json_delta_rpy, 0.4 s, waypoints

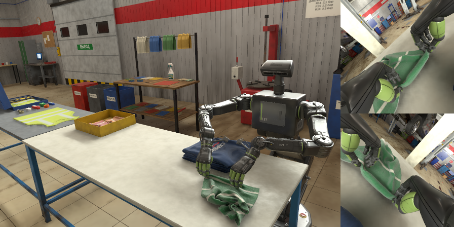R 668 -81 28, 11 10 -99, 89 43 14, 0, tips 16 42 122, 17 58 125, 4 54 124, -12 50 122, -28 52 109. L 641 70 27, 12 -8 -99, -97 19 -13, 13, tips 15 -36 123, 22 -64 125, 4 -65 125, -13 -67 123, -29 -65 111. Base. Camera 1607 640 729, -66 -69 -29, -71 71 -6

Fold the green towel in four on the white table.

{"right": {"position": {"x": 0.1, "y": -0.2, "z": 0.1}, "thumb": {"thumb_x": 3.8, "thumb_y": 29.2, "thumb_z": -16.0}, "index": {"index_x": 2.2, "index_y": -20.8, "index_z": -8.5}, "middle": {"middle_x": 0.9, "middle_y": -8.2, "middle_z": -4.3}, "ring": {"ring_x": 0.0, "ring_y": -0.1, "ring_z": 0.0}}, "left": {"position": {"x": 0.0, "y": 0.4, "z": 4.1}, "grip": 0.48, "thumb": {"thumb_x": 0.5, "thumb_y": 19.9, "thumb_z": 1.7}, "index": {"index_x": -0.9, "index_y": -13.3, "index_z": 0.3}, "middle": {"middle_x": 0.0, "middle_y": -11.6, "middle_z": 0.1}, "ring": {"ring_x": 0.7, "ring_y": -10.2, "ring_z": -2.0}, "little": {"little_x": 1.5, "little_y": -13.1, "little_z": -1.2}}, "base": {"forward": 0.0, "left": -0.1, "turn_left": 0.0}}
